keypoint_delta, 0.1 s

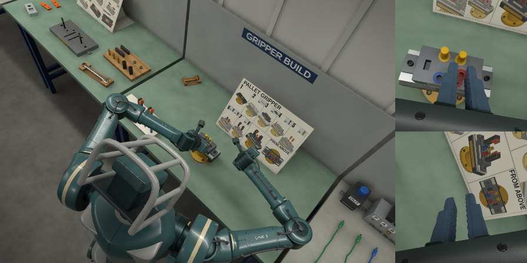R 349 1078 638, 31 75 58, 67 -61 43, 14. L 165 1102 716, 50 70 51, 71 0 -70, 11. Base. Camera 1253, 9 82 57, 99 -11 0

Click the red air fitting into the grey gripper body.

R500500500 L500510499491500508507500493 B500500500
